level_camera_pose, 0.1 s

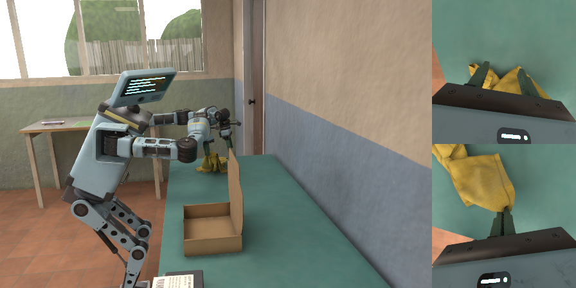R -68 549 1765, 11 99 10, 63 0 -78, 3. L 68 563 1912, 21 98 -3, -17 0 -99, 62. Base. Camera 693, -1 27 96, 100 3 0
R483637691511599510563500422003 L517641728521598497483500401062 B500500500

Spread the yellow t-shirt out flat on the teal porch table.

R480642688509599507561500421000
